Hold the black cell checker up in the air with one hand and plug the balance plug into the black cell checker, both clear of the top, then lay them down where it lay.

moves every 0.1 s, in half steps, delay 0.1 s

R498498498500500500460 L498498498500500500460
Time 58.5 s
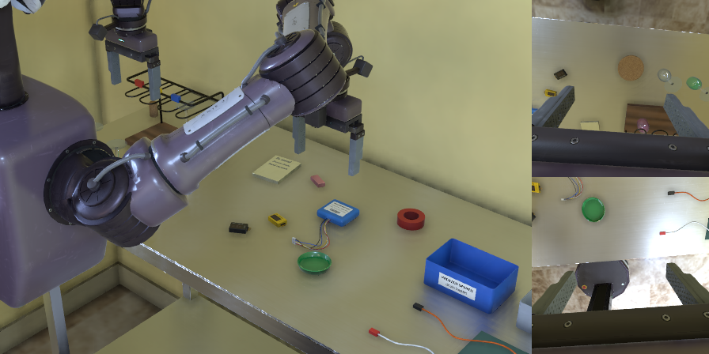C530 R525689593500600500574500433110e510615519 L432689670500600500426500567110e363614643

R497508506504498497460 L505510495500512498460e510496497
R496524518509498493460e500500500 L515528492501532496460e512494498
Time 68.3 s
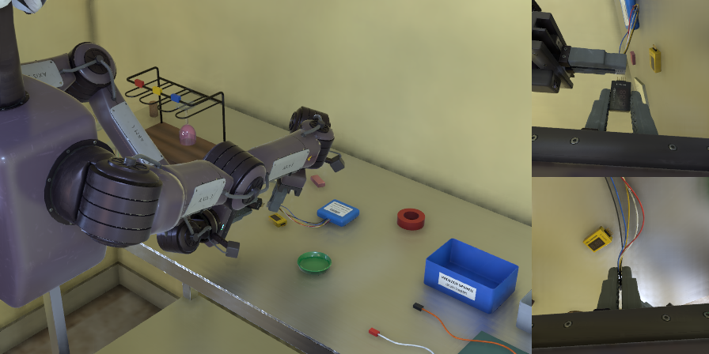C530 R502749650466594510505512401003e483680565 L491744647562515577466593510024e413664636

hold
hold
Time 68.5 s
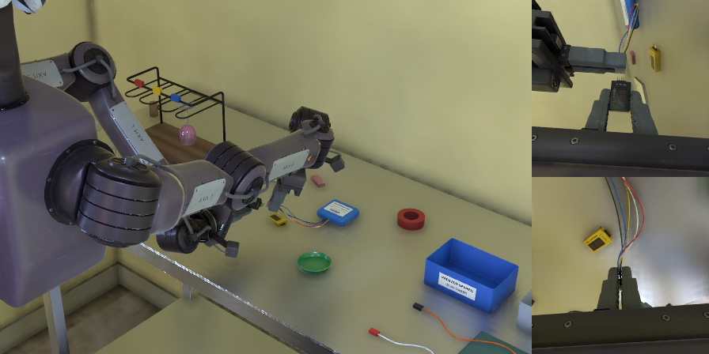C530 R502749650466594510505512401003e483680565 L491744647562515577466593510024e413664636

R491498489501498506500
R488500486501498510500e502498498
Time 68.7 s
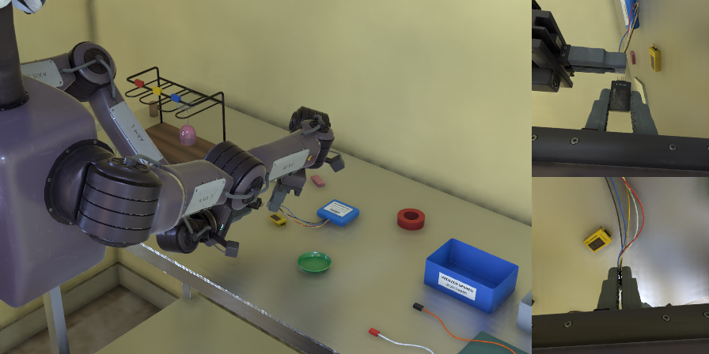C530 R502749650465593510505513401003e484680565 L491744647562515577466593510024e413664636

R490498487e496508499
R489496490e492512499
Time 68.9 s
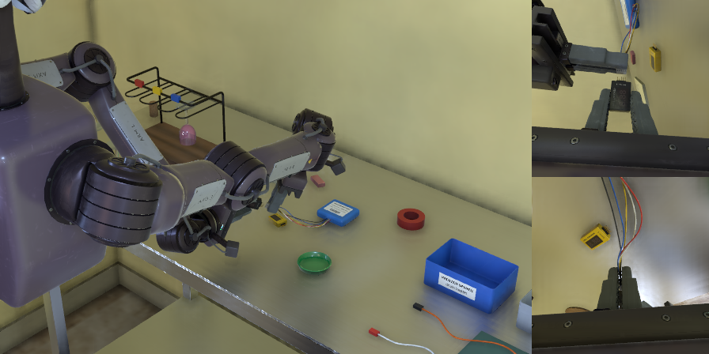C530 R501749649462592510505513401003e483681565 L491744647562515577466593510024e413664636

R489494492e494508501
R487494492e496504501
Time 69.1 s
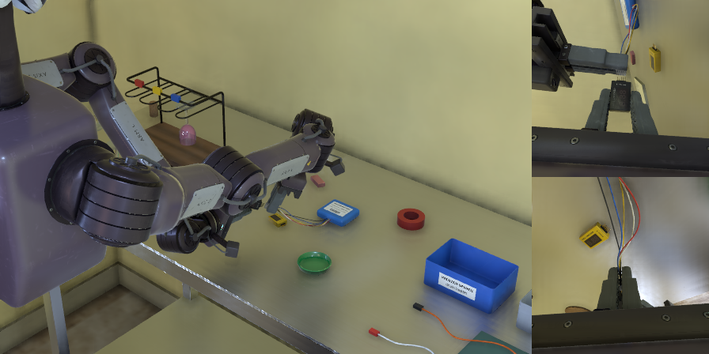C530 R501749649462592510505513401003e482683565 L491744647562515577466593510024e413664636

R485492492e498500502
R479492491500498502500e498500500
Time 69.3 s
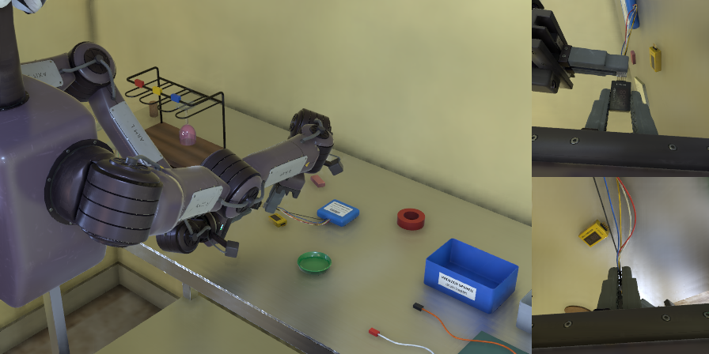C530 R500749649463592510505513401003e481684565 L491744647562515577466593510024e413664636

R477492491500498502500e496502501 L500500498500500500500
R473490492e494504501
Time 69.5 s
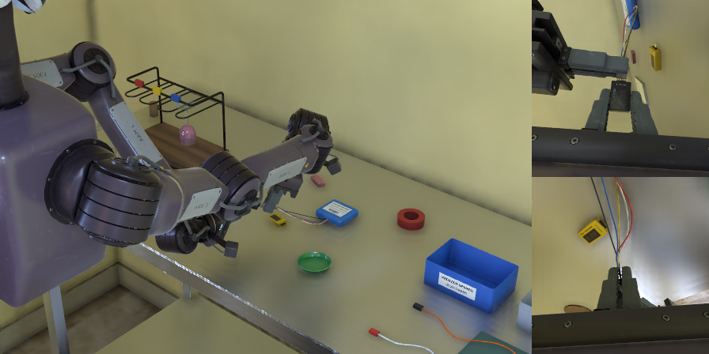C530 R499749648463592510505513401003e480685565 L490744647562514577466593510024e413664636

R473488492
R473490492
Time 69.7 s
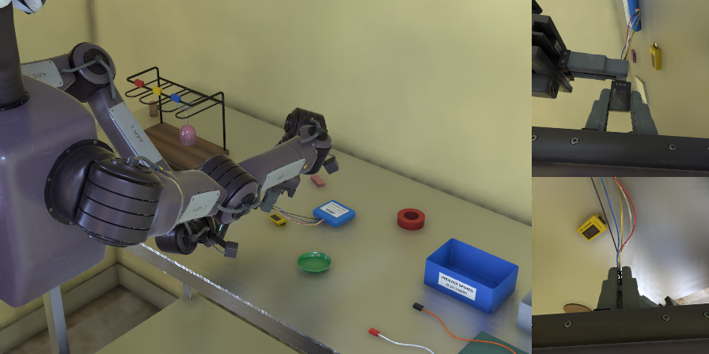C530 R498748648463592510505513401003e479687565 L490743647562514577466594511024e413664636

hold
hold
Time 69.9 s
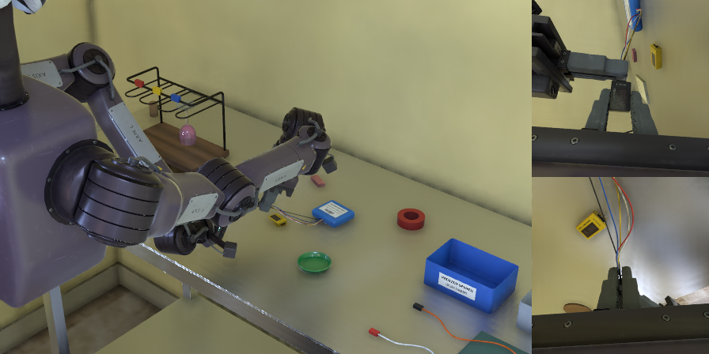C530 R497748648464593510504513401004e479687564 L490743647562513577466594511024e413664636

R488496496
R496500497
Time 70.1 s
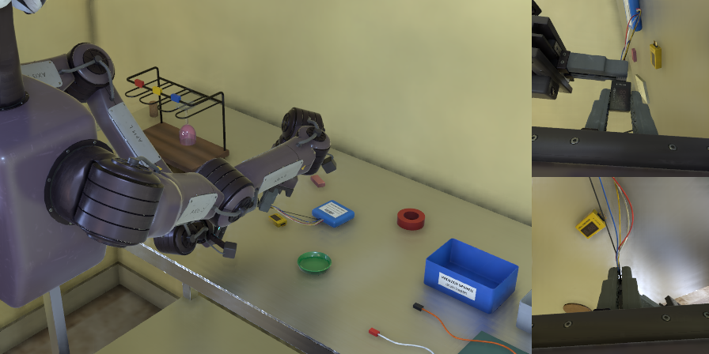C530 R497748648463593510505513401003e479687565 L490743647562514577466594510024e413664636

R503500496
R509500495
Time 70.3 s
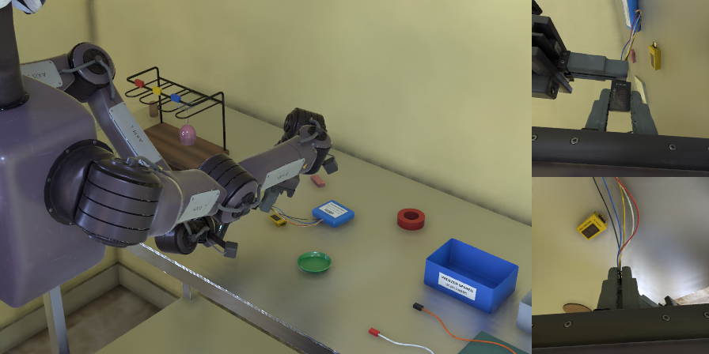C530 R498748648462592510505513401003e481685565 L491744647562515577466593510024e413664636

R507500495
hold
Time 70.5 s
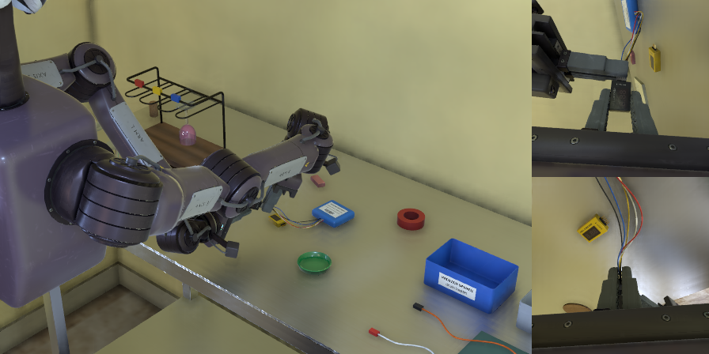C530 R499749649461592509506513401003e482683565 L491744647563515577466593510024e414664635

hold
hold
R499498492500502498518
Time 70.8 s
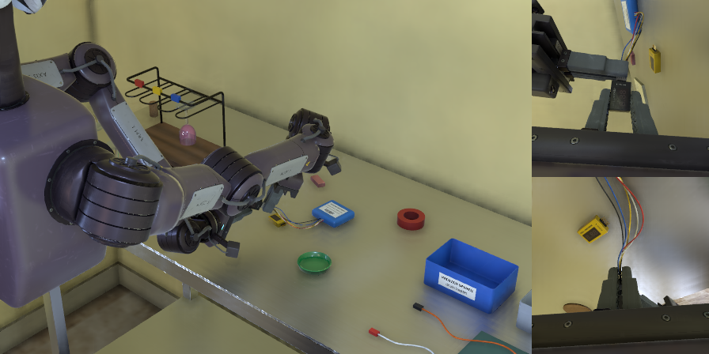C530 R499749649461592509506513401003e482682565 L491744647563515577466593510024e414664635

hold
hold
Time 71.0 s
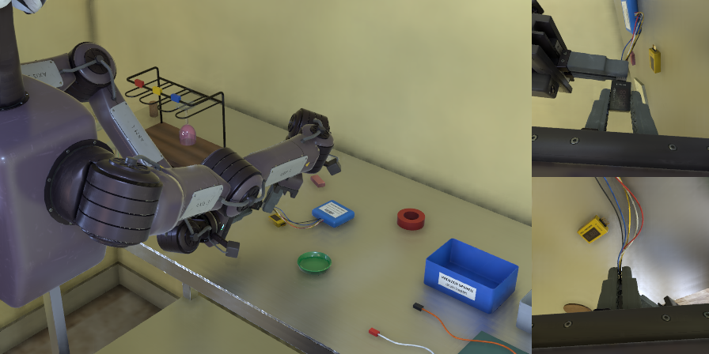C530 R499749649462592510505513401003e482683565 L491744647563515576466593510024e414664635

hold
hold
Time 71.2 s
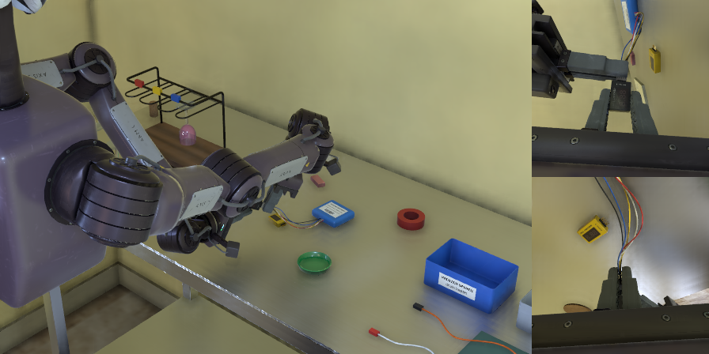C530 R499749649462592510505513401015e482683565 L491744647562515577466593510024e413664635

hold
hold
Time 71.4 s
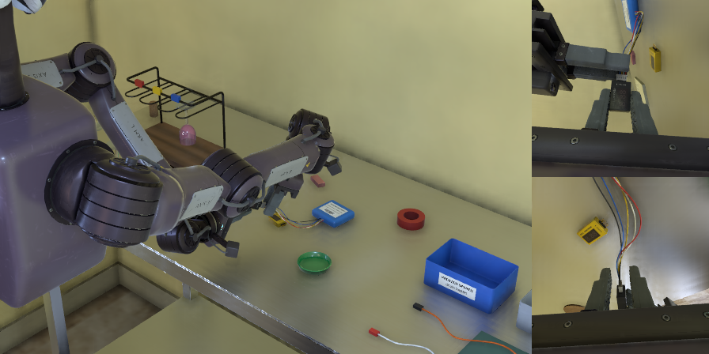C530 R500749648462592510505512401021e482683565 L491744647562515577466593510024e413664636

hold
R501486494
R507470491
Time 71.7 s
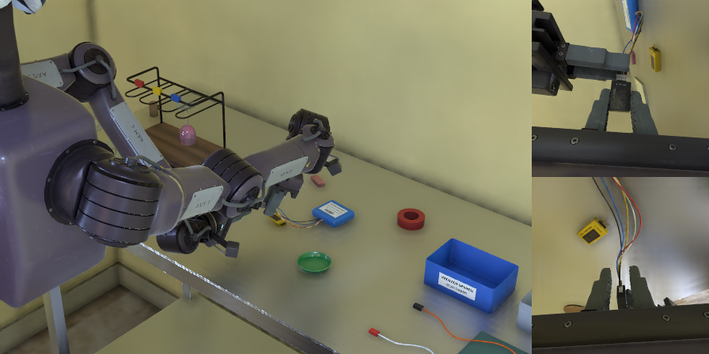C530 R500748649462592510505512401021e482683565 L491744647562515577466593510024e413664636

R517454490
R526444489
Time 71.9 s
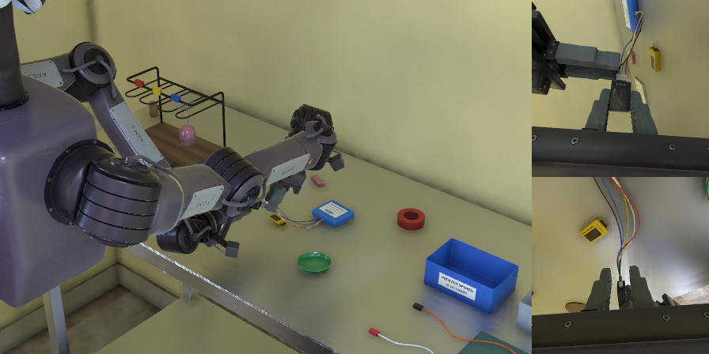C530 R502744648462592510505513401021e483682565 L491744647562515577466593510024e413664636

R532438490502500498500 L496500501492500499500
R537440493504502497500 L493504505480498495500
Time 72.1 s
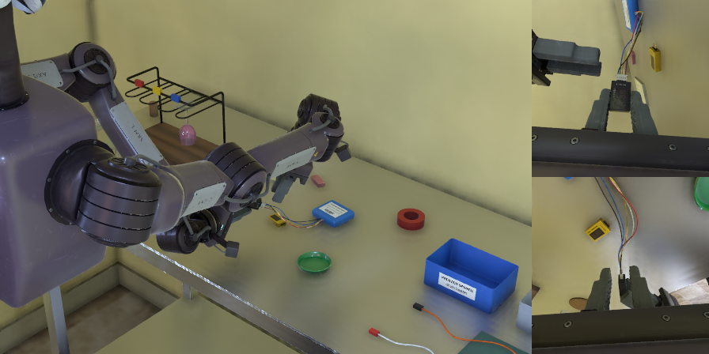C530 R506737648463592510505513401021e484680565 L491744647562516576466594508024e413663636

R539448495504502497500 L490508511467496493500
R535460497504502497500 L490512515453496492500
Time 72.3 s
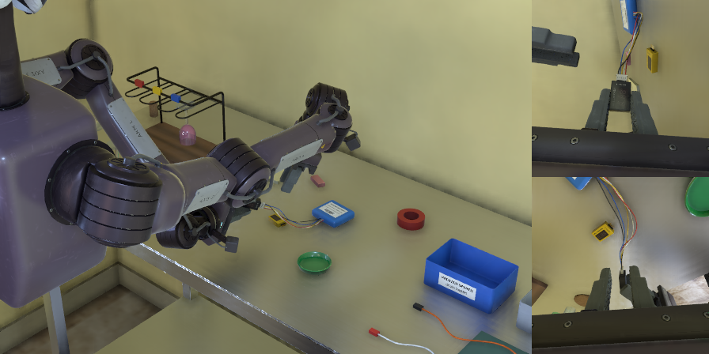C530 R511732648464592512504515401021e486677565 L490745649562524575468595496024e410662639

R527472496 L490514515447496491500
R519482496502502498500 L488514511445496492500
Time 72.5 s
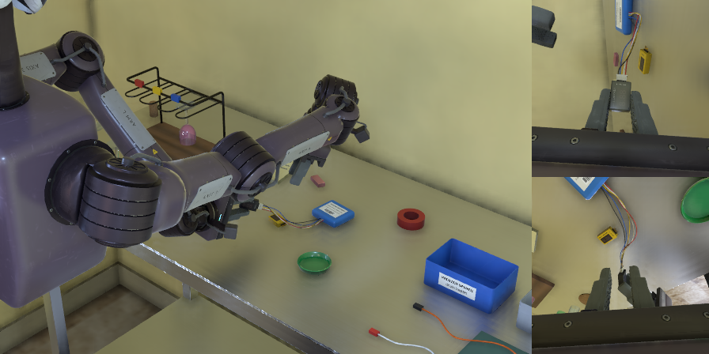C530 R515729648465593514504516401021e488674565 L489747651561537570472593476024e405659643

R511488495 L489514509445496491500
L491514507445494491500
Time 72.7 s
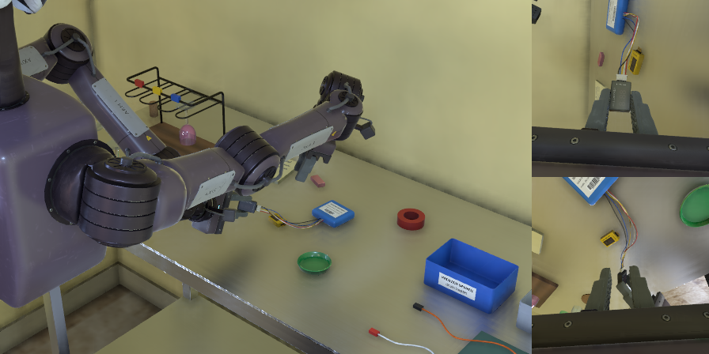C530 R517728648465593514503517401021e489672565 L488749652562549562476587456024e398657646

L494516503445494491500e438510528
L494516503445496491500e428524527
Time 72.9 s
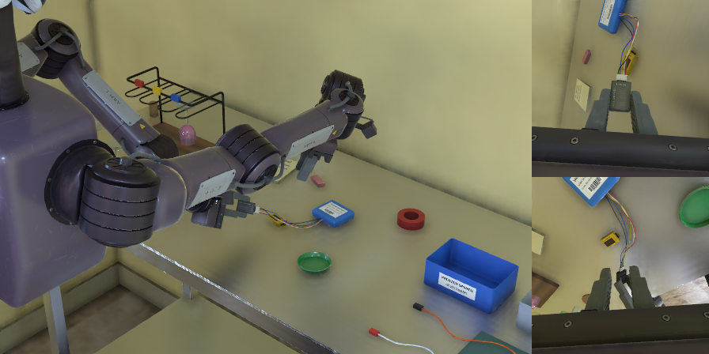C530 R517728648465593515503517401021e489672565 L488751652562559552480576438024e391658649

L494516503445496491500
L494514503447496491500
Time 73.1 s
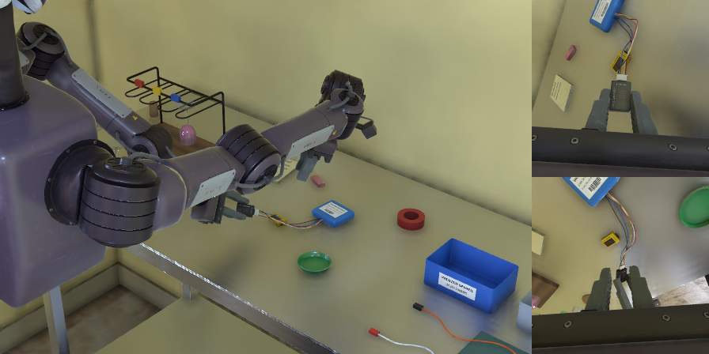C530 R517728648465593514503517401021e489672565 L487753653564566540483562423024e384660652

L496514499447496491500
L497514496445496491500
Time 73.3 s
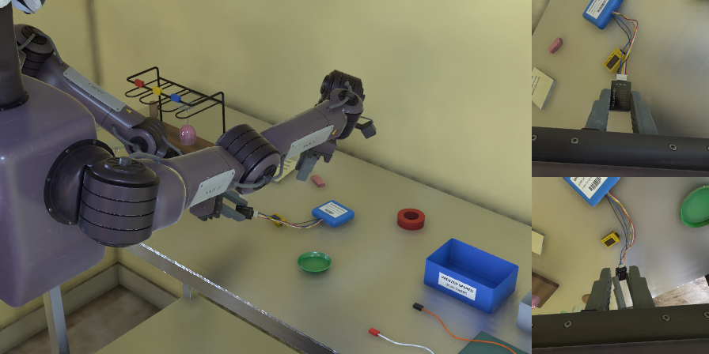C530 R517728649465593514503517401021e489672565 L487754653565571527487545412024e379662653

L497514496445494491500
L497514494445494491500
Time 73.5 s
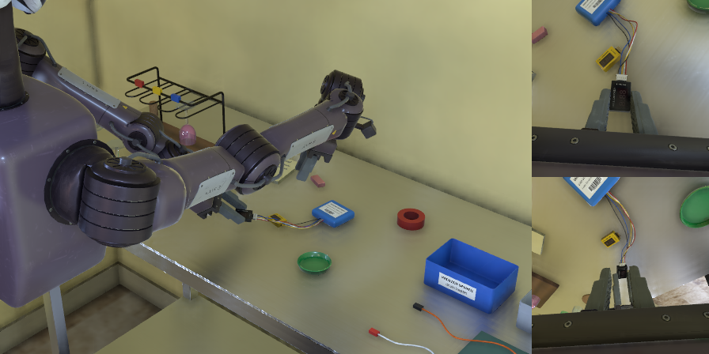C530 R517728649465593514503517401021e489672565 L486756653567573513490526404024e375664653

L497518494455496492500
L497524496468498496500
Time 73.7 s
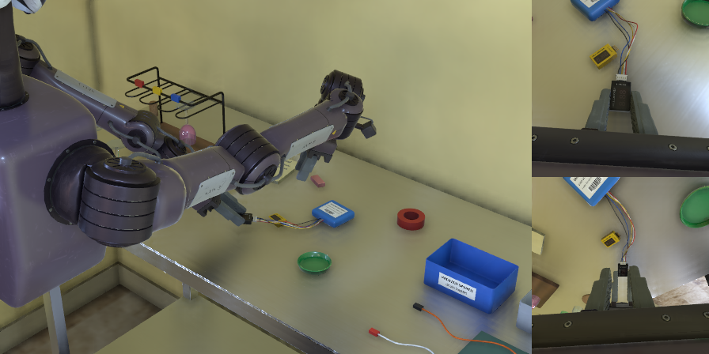C530 R517728649465593514503517401021e489672565 L486758653569572501493508401024e373667653

L501522496482500498500
L501518496
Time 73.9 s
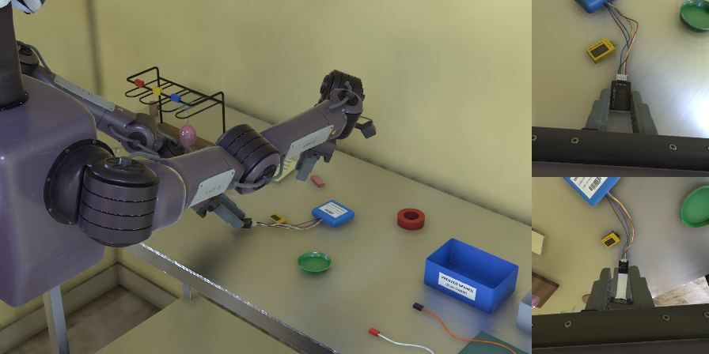C530 R517728649465593514503517401021e489672565 L486761653570571495493500400024e373669652

L501512496
L499508496
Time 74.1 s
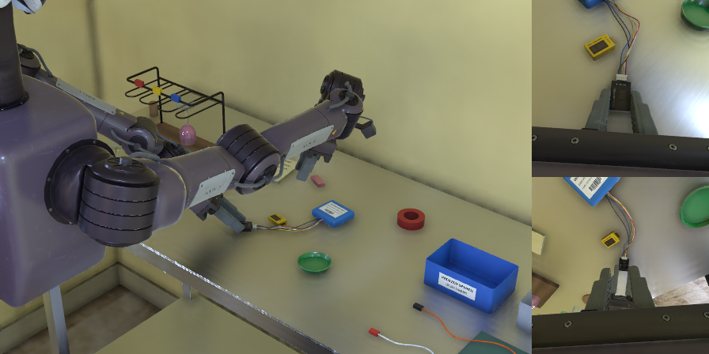C530 R517728649465593514503517401021e489672565 L486763652570571495493500400024e374670652

R495496491 L498506498
hold
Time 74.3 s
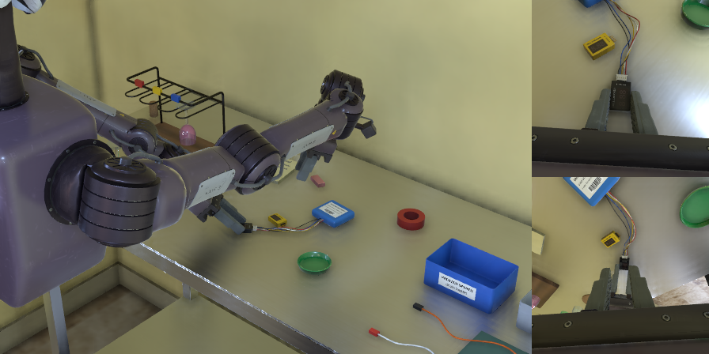C530 R517727648465593514503517401021e489672565 L486763652571570495493500400024e374670652

hold
hold
hold
